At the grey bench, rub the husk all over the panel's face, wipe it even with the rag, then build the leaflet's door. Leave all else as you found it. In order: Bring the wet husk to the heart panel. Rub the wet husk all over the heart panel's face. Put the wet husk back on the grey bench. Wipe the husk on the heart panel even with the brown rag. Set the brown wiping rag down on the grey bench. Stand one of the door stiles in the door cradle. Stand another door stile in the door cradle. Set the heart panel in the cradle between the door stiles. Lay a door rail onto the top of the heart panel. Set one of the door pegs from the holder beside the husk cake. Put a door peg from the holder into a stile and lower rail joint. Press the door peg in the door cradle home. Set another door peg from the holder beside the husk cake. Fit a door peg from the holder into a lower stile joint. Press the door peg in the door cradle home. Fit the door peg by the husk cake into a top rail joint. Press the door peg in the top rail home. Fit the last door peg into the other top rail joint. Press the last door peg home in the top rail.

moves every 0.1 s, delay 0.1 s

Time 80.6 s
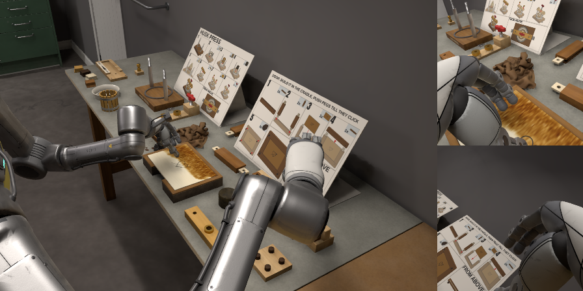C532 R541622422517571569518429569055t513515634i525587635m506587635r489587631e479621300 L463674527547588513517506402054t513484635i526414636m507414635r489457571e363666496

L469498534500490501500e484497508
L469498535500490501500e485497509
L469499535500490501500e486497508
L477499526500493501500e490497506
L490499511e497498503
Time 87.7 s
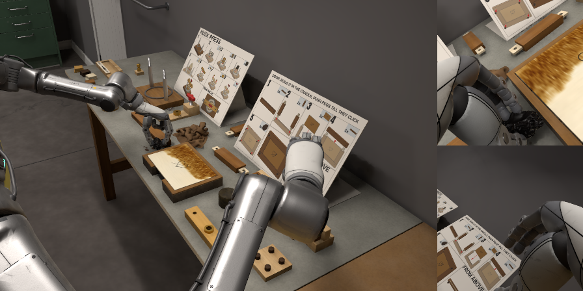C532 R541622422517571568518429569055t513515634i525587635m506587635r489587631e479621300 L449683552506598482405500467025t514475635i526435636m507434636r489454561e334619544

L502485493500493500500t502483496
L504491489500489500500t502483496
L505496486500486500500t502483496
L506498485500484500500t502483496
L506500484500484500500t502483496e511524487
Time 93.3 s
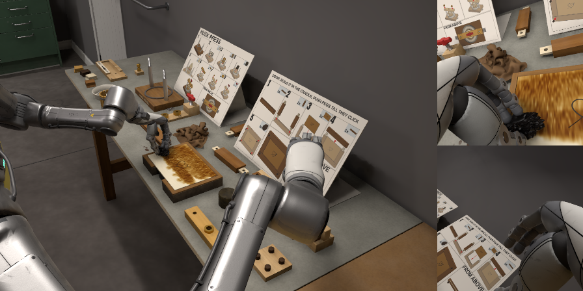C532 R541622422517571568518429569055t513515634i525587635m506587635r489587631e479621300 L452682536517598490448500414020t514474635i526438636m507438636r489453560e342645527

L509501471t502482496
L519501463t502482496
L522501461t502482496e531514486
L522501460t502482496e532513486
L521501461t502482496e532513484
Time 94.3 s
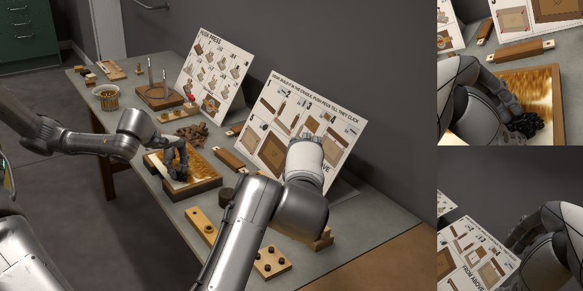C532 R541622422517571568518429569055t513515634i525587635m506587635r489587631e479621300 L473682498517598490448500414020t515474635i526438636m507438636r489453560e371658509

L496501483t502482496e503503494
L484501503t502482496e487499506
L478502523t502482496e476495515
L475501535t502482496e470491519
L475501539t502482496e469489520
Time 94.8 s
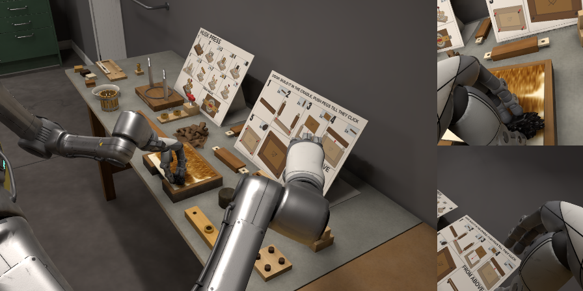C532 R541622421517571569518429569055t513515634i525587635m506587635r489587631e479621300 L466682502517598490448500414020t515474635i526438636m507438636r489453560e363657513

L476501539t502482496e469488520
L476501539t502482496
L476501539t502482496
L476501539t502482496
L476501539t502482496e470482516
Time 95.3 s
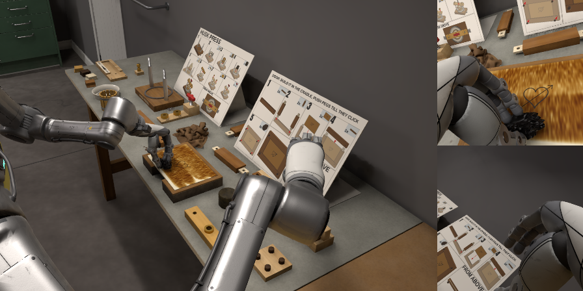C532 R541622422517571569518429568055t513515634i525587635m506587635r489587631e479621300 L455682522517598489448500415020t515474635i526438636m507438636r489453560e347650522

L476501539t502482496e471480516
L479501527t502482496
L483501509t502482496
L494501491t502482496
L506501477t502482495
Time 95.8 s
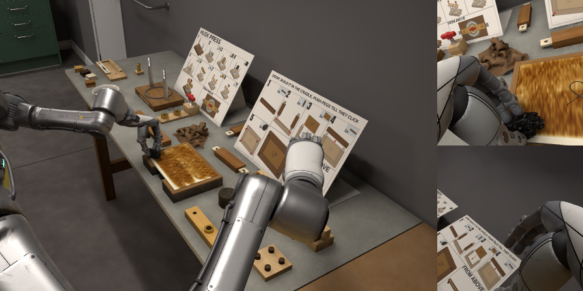C532 R541622422517571568518429569055t513515634i525587635m506587635r489587631e479621300 L446682531517598490448500414020t515473635i526438636m507438636r489453560e337645525

L514501470t502482495
L517501469t502482496
L517501469t502483496e527513490
L516501469t502483496
L514498474t502482496
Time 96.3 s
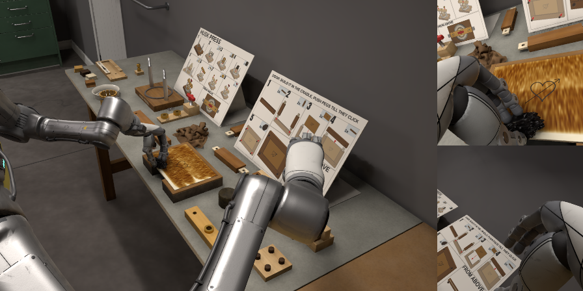C532 R541623422517571568518429569055t513515634i525587635m506587635r489587631e479621300 L454682517517598490448500414019t515473635i526438636m507438636r489453560e346651521

L512494482t502482496
L516492489t502482496
L526493493t502483496
L537495494t502483496
L544497494t502483496e546496496
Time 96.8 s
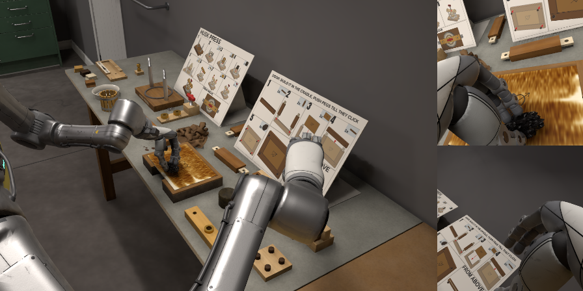C532 R541622422517571568518429569055t513515634i525587635m506587635r489587631e479621300 L468679509516598490448500414019t515473635i526438636m507438636r489453560e364655516

L548499493t502483496
L548499494t502483496
L541500494t502483496
L532503495t502483496
L516506495t502483496
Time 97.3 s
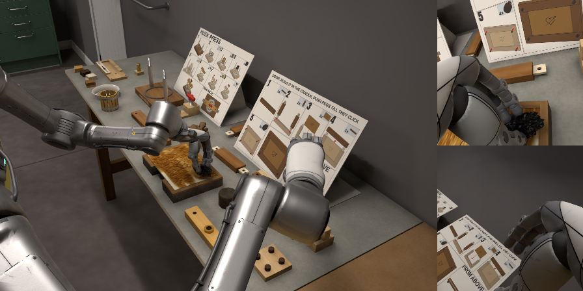C532 R541623422517571568518429569055t513515634i525587635m506587635r489587631e479621300 L490680506516598490448499414019t515473635i526438636m507438636r489453560e383653512

L499507493t502483496
L486505491t502483496e491504499
L478503488500500500500t502483496
L476502494t502483496
L478502504t502483496
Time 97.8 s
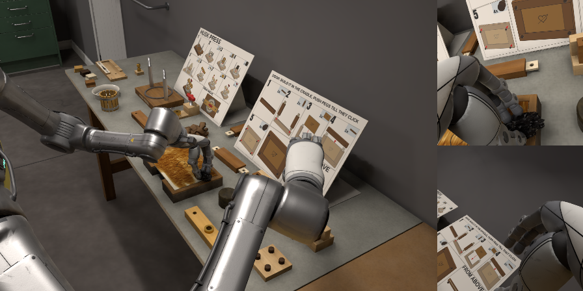C532 R541622421517571569518429569055t513515634i525587635m506587635r489587631e479621300 L486681502517598490448500414019t515473635i526438636m507438636r489453560e382654510

L482503510t502483496
L487503510t502483496
L494502500t502483496
L503502486t502483496
L499502479t502483496e507504492
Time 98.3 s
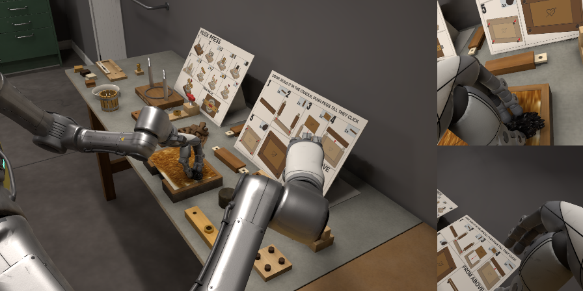C532 R541622422517571568518429569055t513515634i525587635m506587635r489587631e479621300 L482682503517598490448500414019t515473635i526438636m507438636r489453560e377655512

L486502480t502483496
L475502483t502483496
L471502485t502483496
L472502490t502483496
L474502498t502483496
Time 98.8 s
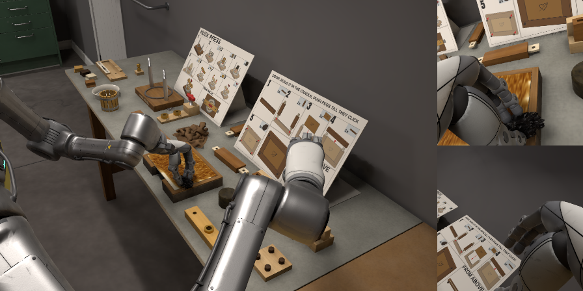C532 R541622422517571569518429569055t513515634i525587635m506587635r489587631e479621300 L473682493517598490448500414019t515473635i526438636m507438636r489453560e372659508

L476502510t502483496e478498509
L478502522t502483496e476493516
L480502529t502483496e475492517
L480502531t502483496e475491517
L481501530t502483496
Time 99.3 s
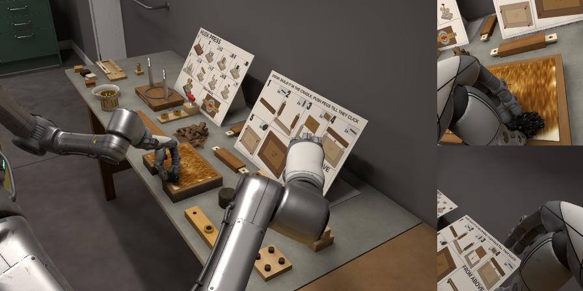C532 R541623422517571569518429569055t513515634i525587635m506587635r489587631e479621300 L462682504517598490448500415019t515473635i526438636m507438636r489453560e359656514

L482500528t502483496
L487495521t502483496
L494489512t502483496
L499489505t502483496
Lt502483496
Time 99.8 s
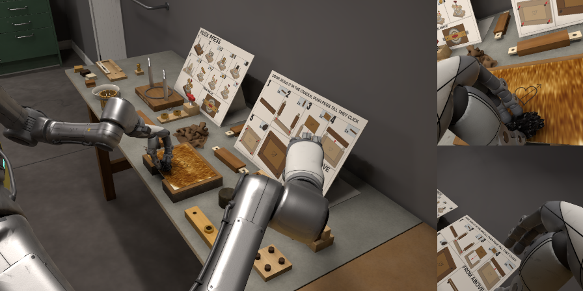C532 R541622422517571568518429569055t513515634i525587635m506587635r489587631e479621300 L458679513516598490448500414019t515473635i526438636m507438636r489453560e353653519

Lt502483496
Lt502483496
Lt502483496
Lt502483496
Lt502483496
L498500500t502483496
Lt502483496
Lt502483496
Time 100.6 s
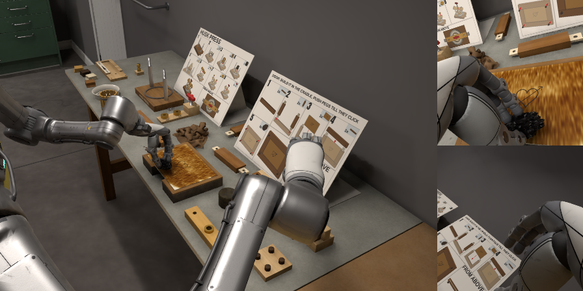C532 R541623422517571568518429569055t513515634i525587635m506587635r489587631e479621300 L458679513516598490448500414019t515473635i526438636m507438636r489453560e353653519

Lt502483496
Lt502483496
L498498504t502483496
L492494520t502483496
L486491536t502483496e481482519
L483489544t502483496e477478522
L482490543500499500500t502483496e478480518
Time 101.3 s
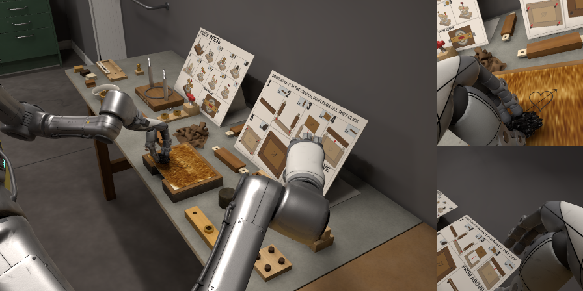C532 R541622422517571569518429569055t513515634i525587635m506587635r489587631e479621300 L454676523516598490448500414019t515473635i526438636m507438636r489453560e346647525

L483493539500496500500t502483496e481485512
L483496535501492500500t502483496e485490507
L483501531501488500500t502483496e489497501
L482505527501484500500t502483496e493503496
L482508524500482500500t502483496e496506493
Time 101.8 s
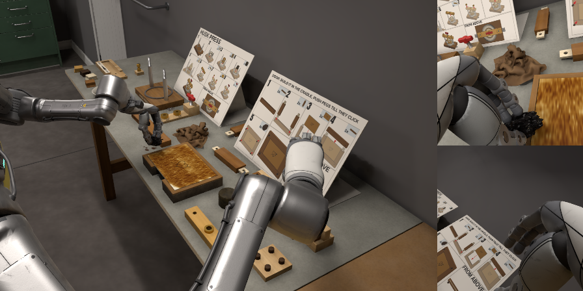C532 R541623422517571568518429569055t513515634i525587635m506587635r489587631e479621300 L445675543517598492460500408018t515473635i526438636m507438636r489453560e338642528

L482509523500482500500t502483496e498507493
L482509524501481500500t502483496e500508493
L484509521501483500500t502483496
L490504512501490500500t502483496
Lt502483496
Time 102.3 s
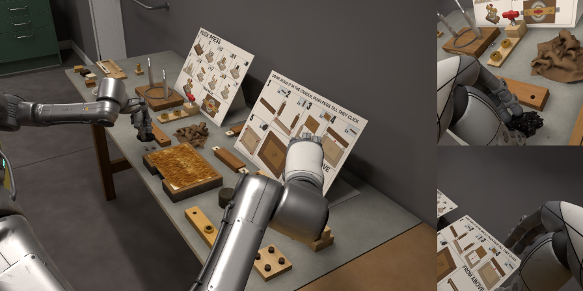C532 R541622422517571568518429569055t513515634i525587635m506587635r489587631e479621300 L436679555519598498491499400018t515472635i526438636m507438636r489453560e336646525

L499499499t502483496
Lt502483496
Lt502483496
Lt502483496
L505497488500507500500t502483496
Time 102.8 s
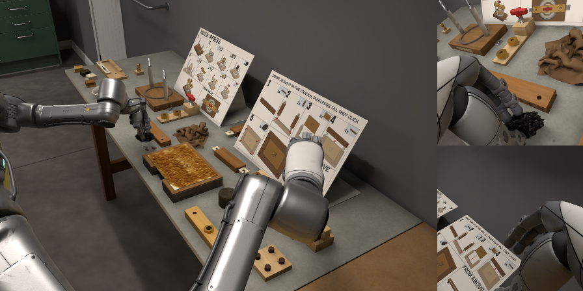C532 R541622422517571568518429569055t513515634i525587635m506587635r489587631e479621300 L436679555519598499492500400018t515472635i526438636m507438636r489453560e336646525

L515493469500517500500t502483496
L521490456500523500500t502483496e506496506
L523490453500524500500t502483496e509495507
L522493453499521500500t502484496
L522497452499516500500t502484496
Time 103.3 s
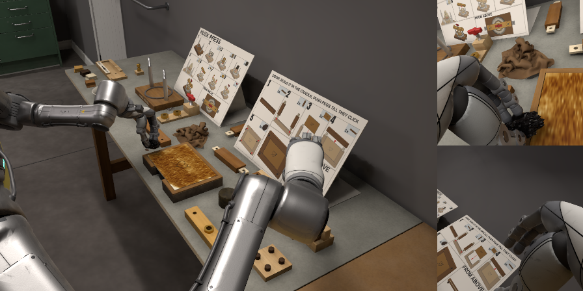C532 R541622422517571568518429569055t513515634i525587635m506587635r489587631e479621300 L447676534517598492457500410018t515472635i526438636m507438636r489453560e340645526

L523500452499510500500t502484496
L523503452499505499500t502484496e532516486
L523505452t502484496e534517482
L522506453t502484496e536518478
L520507458t502484496e532516478
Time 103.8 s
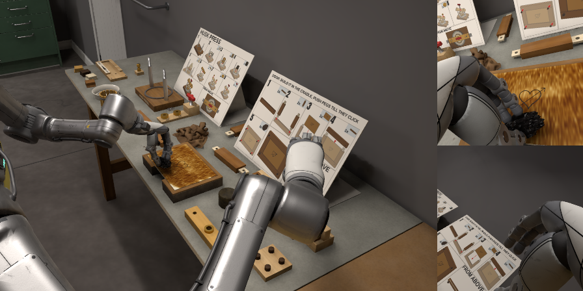C532 R541623422517571568518429569055t513515634i525587635m506587635r489587631e479621300 L460678508516598490448500414018t515472635i526438636m507438636r489453560e357654518

L515509466t502484496e525512481
L511509475t502484496
L508508481499501500500t502484496
L508506483t502484496
L509504481t502484496
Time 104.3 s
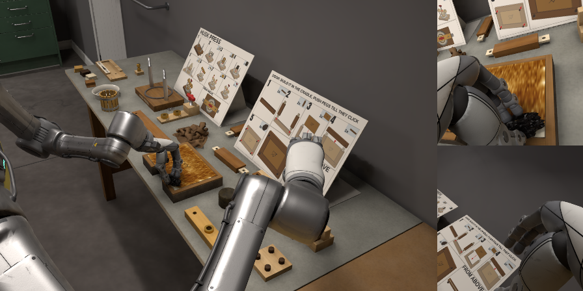C532 R541622422517571568518429569055t513515634i525587635m506587635r489587631e479621300 L467682494516598490448500415018t515472635i526438636m507438636r489453560e366659510

L509503483t502483496
L506503488t502483496
L510503498t502483496
L519502509t502484496e516494504
L527503517t502484496e521490507
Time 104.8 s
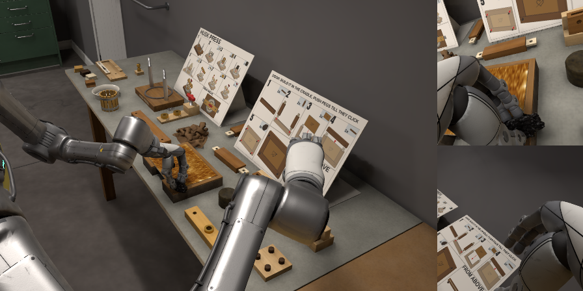C532 R541622421517571569518429569055t513515634i525587635m506587635r489587631e479621300 L473682491516598490448499415014t515471634i525445633m507438636r489453560e374659507

L532503522t501485496e522489507
L533502523t501485496e523490506
L532502523t501485496e523489505
L528501521t501485497e521489504
L524498519t501485497e518490504
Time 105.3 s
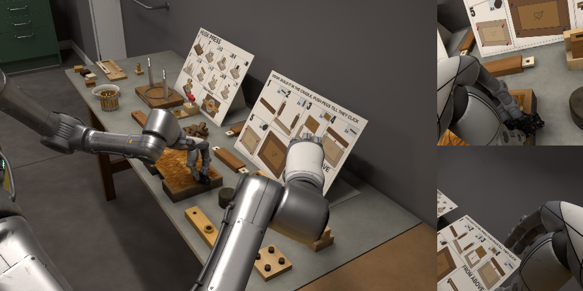C532 R541622422517571568518429569055t513515634i525587635m506587635r489587631e479621300 L491682501515598489448499415013t515471634i525445633m507437636r489453560e386653510

L511494516t501485497e509493505
L495489514t501485496i500501500e497496508
L478488519t501485497i499503500m500510496e482498514
L465490527t501486496m500508497e469498519
L459492531t501486497m499509497e461496521
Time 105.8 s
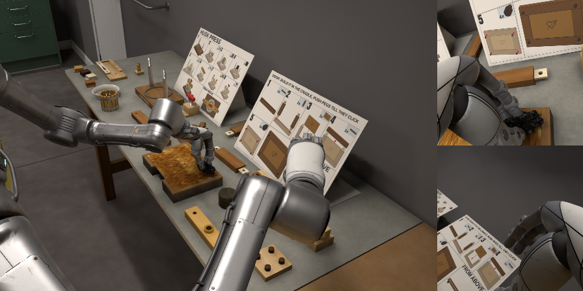C532 R541623422517571569518429569055t513515634i525587635m506587635r489587631e479621300 L486678512516598490448499415010t516468634i525443635m507440636r489453560e380651516

L458494533t501486496i499506498m499510496e458494520
L457494533t501485496e457493519
L457494533t501485496e456490518
L458494533t501485496e457488516
L459495532500499500500t502485496e458487514
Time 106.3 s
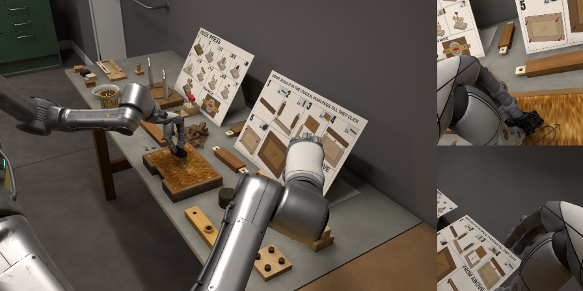C532 R541622422517571569518429569055t513515634i525587635m506587635r489587631e479621300 L463674529516598489448500415009t515468635i525444635m507441636r489453560e356646526

L461498530500496500500t502485496m499509496e463489509
L466501528500493500500t502484496e470492504
L471505526500490501500t502484496i499505498e478497499
L475509524500486501500t502484496i499506498e486502495
L479511521501483500500t502484496m499510496e492506492
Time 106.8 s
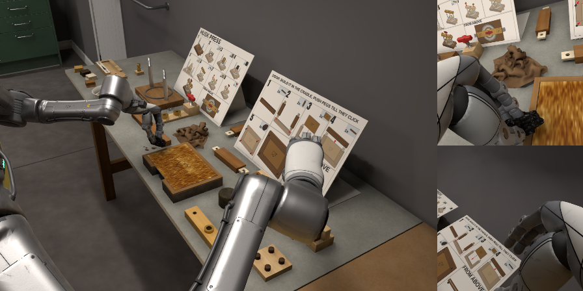C532 R541622422517571568518429569055t513515634i525587635m506587635r489587631e479621300 L446676544518598491461499408009t516468635i525444635m508441636r489453560e339643528

L480513520501482500500t502484495e495508491
L480513520501482500500t502484495i499506498
L480513520500482501500t502483495
L485509515500487501500t502483495
L493504506501494500500t502483496
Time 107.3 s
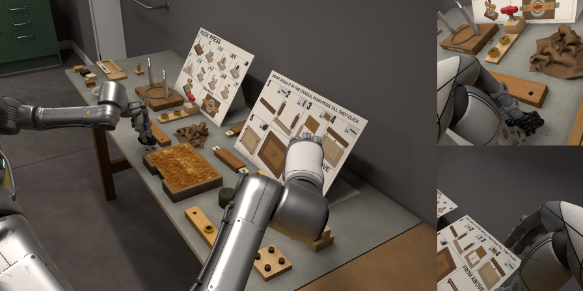C532 R541622422517571568518429569055t513515634i525587635m506587635r489587631e479621300 L437682554519598497490499401008t515468635i525445635m508442636r489453560e336647523

Lt502483496
Lt502483495m498510495
Lt502483495i499506498m498511495
Lt502483495
Lt502483495
L499501500t502483495
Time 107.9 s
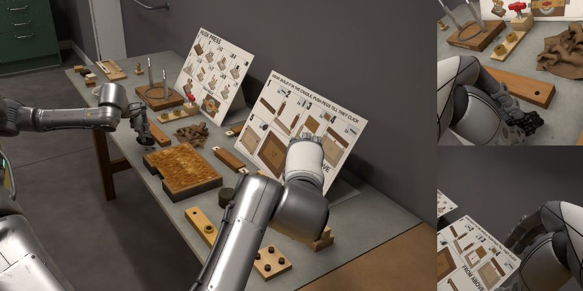C532 R541622422517571568518429569055t513515634i525587635m506587635r489587631e479621300 L436683555519598498492500400007t516467635i526446635m507442637r489453560e336648522

L496509500t502483495i498506498
L494516499t502483495
L495516499t502483495
L497512499t502483495
L498506499t502483495
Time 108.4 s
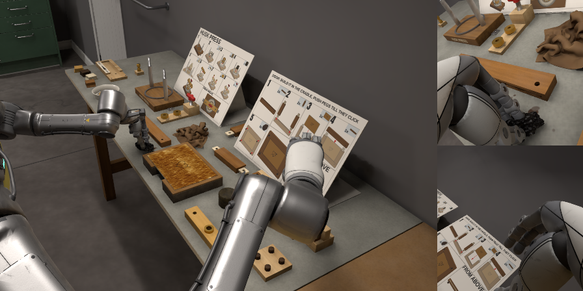C532 R541622422517571568518429569055t513515634i525587635m506587635r489587631e479621300 L434690555519598498492500400007t516467635i525446635m507442637r489453560e334649520

Lt502483495
L499501500t502482495
Lt502482495e502498503
Lt502482495
Lt502482495
